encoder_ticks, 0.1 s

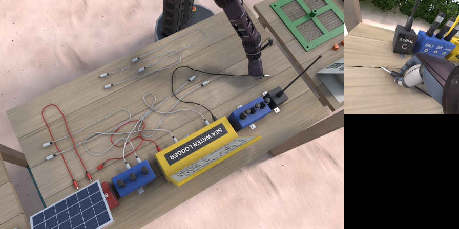R joints -66 126 17 91 -147 31 -30, 539 -428 17, 32 20 -93, 53 -85 0, 3, tips 15 27 104, 13 48 105, 6 38 53, -8 36 47, -18 35 43. Torso joints 637. Base. Camera 424 -1193 1231, -11 30 -95, 86 50 6
1293,3477,2238,3082,374,2400,1705,3,15,27,104,13,48,105,6,38,53,-8,36,47,-18,35,43,637,0,0,2048

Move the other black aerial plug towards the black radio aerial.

1296,3520,2184,3073,337,2376,1796,0,16,37,101,15,37,101,6,38,52,-8,36,47,-18,35,43,637,0,0,2048
